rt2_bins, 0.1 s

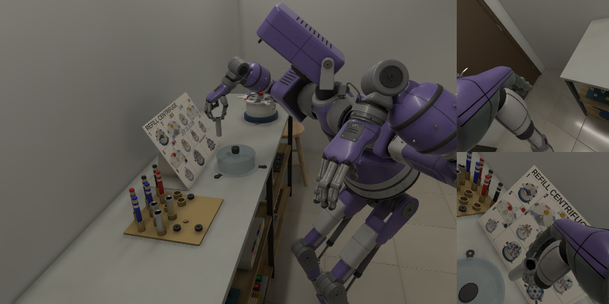R 349 -417 211, 1 0 -100, 99 -11 1, 22, tips 15 27 124, 24 64 125, 6 64 125, -10 42 56. L 330 400 341, 0 0 -100, -92 -39 0, 96, tips 15 12 123, 21 -106 124, 4 -106 125, -13 -107 122. Base. Camera 695 895 731, -25 -86 -45, -95 31 -7

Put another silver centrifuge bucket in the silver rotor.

0 114 114 129 128 127 118 235 128 128 128 128 128 128 128 128 128 128 128 128 128 128 128 128 128 128 0 128 128 128 128 128 128 128 128 128 128 128 128 128 128 128
